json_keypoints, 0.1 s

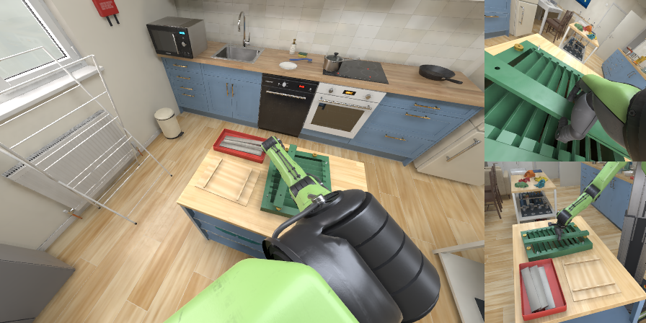R 377 -518 79, 1 -5 -100, -83 -55 2, 22, tips 16 21 107, 17 72 108, 6 45 63, -11 43 56. Base. Head -35 52. Camera 113 -44 802, 51 -35 -79, -57 -82 0
{"arm": {"points": [375.4, -512.0, 199.3, 394.3, -506.1, 79.1, 359.2, -529.5, 79.8], "thumb": [16.2, 21.2, 106.5], "index": [16.9, 71.6, 107.8], "middle": [6.3, 45.2, 63.0], "ring": [-10.7, 43.3, 55.8]}, "base": [0.0, 0.0, 0.000], "head": [-0.609, 0.906]}

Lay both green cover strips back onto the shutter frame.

{"arm": {"points": [375.0, -512.1, 199.9, 387.7, -510.5, 79.9, 365.3, -525.5, 80.3], "thumb": [16.5, 26.7, 105.1], "index": [17.2, 64.8, 106.0], "middle": [6.3, 45.3, 63.0], "ring": [-10.7, 42.9, 55.8]}, "base": [0.0, 0.0, 0.079], "head": [-0.608, 0.906]}
